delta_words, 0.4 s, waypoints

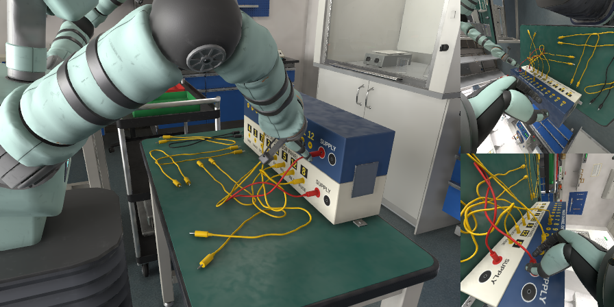R 168 301 697, 63 75 19, -23 -5 97, 8, tips 13 24 105, 13 54 105, 5 37 62. L -136 56 1100, 51 71 48, -31 -37 87, 8, tips 12 -25 104, 13 -54 105, 6 -37 63. Base. Camera 458, 0 39 92, 100 1 0

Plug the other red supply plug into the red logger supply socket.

R right 0 close 8t500506500i500495500m500500500 L right 0 open 1t500501500i500500500m500500499 B500500500
